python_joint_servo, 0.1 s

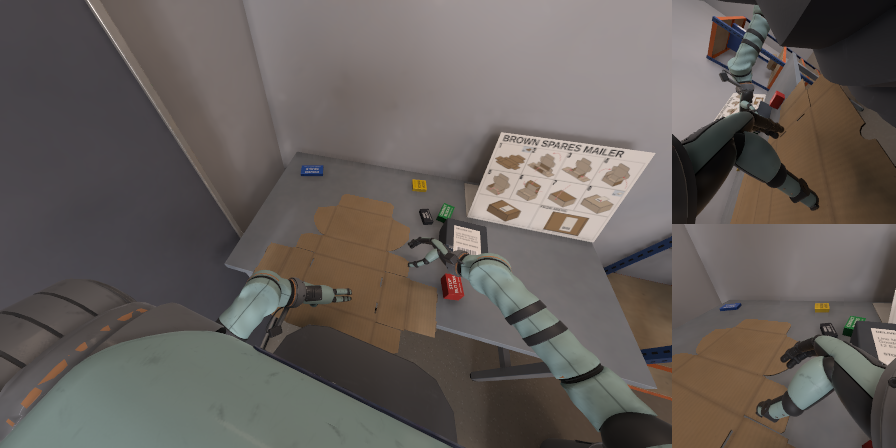R joints 26 35 -43 94 69 -42 59, 451 -54 78, -18 74 -65, 98 12 -13, 61, tips 13 3 104, 18 76 105, 4 76 105. L joints -27 15 -16 131 60 -69 -41, 250 120 57, 30 -12 -95, -41 88 -24, 81, tips 12 11 103, 18 -89 104, 3 -90 105. Torso joints 354. Base. Head 22 52. Camera 77 27 656, 55 23 -80, 37 -93 -1
right.servo_j([0.447, 0.614, -0.743, 1.640, 1.208, -0.736, 1.038])
right.gripper.move(0.061)
right.move_thumb(0.013, 0.003, 0.104)
right.move_index(0.018, 0.076, 0.105)
right.move_middle(0.004, 0.076, 0.105)
left.servo_j([-0.469, 0.257, -0.283, 2.281, 1.054, -1.207, -0.721])
left.gripper.move(0.081)
left.move_thumb(0.012, 0.011, 0.103)
left.move_index(0.018, -0.089, 0.104)
left.move_middle(0.003, -0.090, 0.105)
torso.move(0.354)
base.move(0.000, 0.000, 0.000)
head.move(0.378, 0.903)

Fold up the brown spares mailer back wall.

right.servo_j([0.444, 0.621, -0.728, 1.586, 1.450, -0.713, 1.057])
right.move_thumb(0.013, 0.002, 0.104)
left.servo_j([-0.475, 0.264, -0.312, 2.207, 1.060, -1.137, -0.810])
